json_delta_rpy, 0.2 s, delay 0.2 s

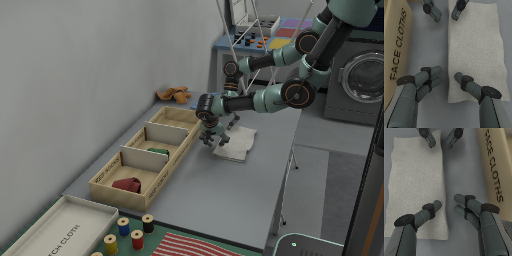R 498 -65 36, -2 49 -87, 100 2 -1, 22, tips 0 -20 145, 12 19 147, -12 19 147. L 486 76 39, 3 -49 -87, -100 -1 -3, 22, tips 0 20 146, 12 -19 147, -12 -19 147. Base. Camera 89 1230 800, 34 -80 -50, -92 -39 -1

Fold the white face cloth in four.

{"right": {"position": {"x": -5.0, "y": 0.7, "z": 17.7}, "rotation": {"roll": -0.6, "pitch": -2.1, "yaw": 3.5}, "grip": 0.20}, "left": {"position": {"x": -12.6, "y": 17.1, "z": 25.6}, "rotation": {"roll": 1.4, "pitch": -2.8, "yaw": 1.0}, "grip": 0.20}}
